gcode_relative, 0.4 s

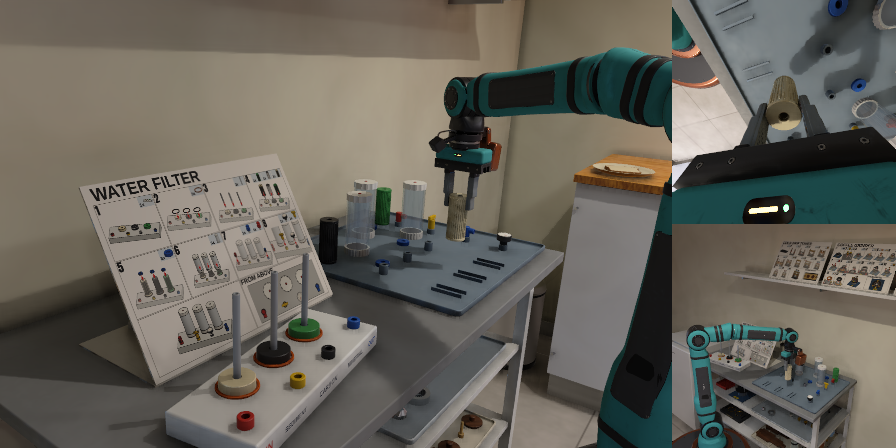R 485 -274 158, -1 0 -100, 100 -9 -1, 41. Camera 10 891 461, 54 -79 -28, -82 -57 4

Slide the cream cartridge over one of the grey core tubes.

G91 G1 X0.7 Y109.2 Z33.5 A-0.1 B0.1 C4.5 S36.3
